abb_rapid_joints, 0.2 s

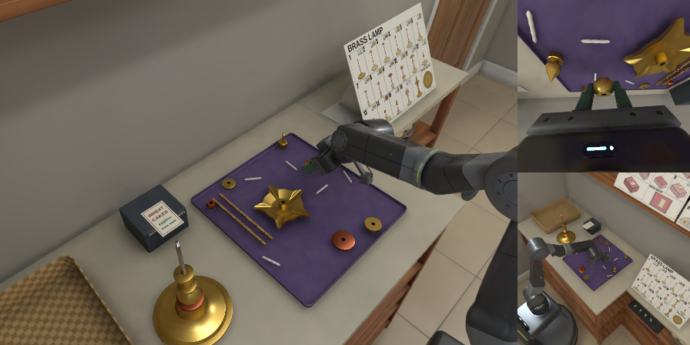R joints 16 26 83 17 35 -27, 625 -191 79, 62 0 -79, 0 100 0, 36. Torso joints 234. Base. Camera 265 489 835, 43 -54 -72, -78 -63 1
MoveAbsJ [16.4,26.4,83.0,17.3,34.9,-27.3], vmax, fine, tool0;
g_MoveTo 36.1;
Set_torso [233.6];
Set_base [0.0,0.0,0.0];

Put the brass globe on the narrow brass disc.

MoveAbsJ [11.5,22.5,83.1,14.9,38.4,-23.8], vmax, fine, tool0;
g_MoveTo 0.5;
